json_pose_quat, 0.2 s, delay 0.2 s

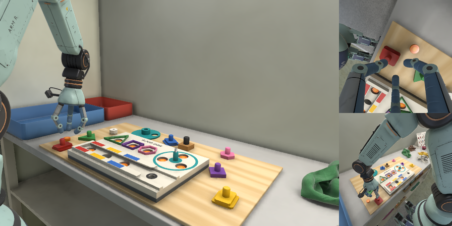R 297 236 854, -18 -1 -98, 98 1 -18, 41, tips 0 -28 147, 25 15 146, -24 14 146. Base. Camera -139 -562 1130, 76 60 -24, 62 -78 3
{"arm": {"position": [0.297, 0.236, 0.854], "rotation": [0.061, -0.702, -0.707, 0.064], "gripper": 0.041, "thumb": [0.000, -0.028, 0.147], "index": [0.025, 0.015, 0.146], "middle": [-0.024, 0.014, 0.146]}, "base": [0.000, 0.000, 0.000]}

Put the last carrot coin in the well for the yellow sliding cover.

{"arm": {"position": [0.306, 0.288, 0.835], "rotation": [0.096, -0.698, -0.704, 0.093]}}
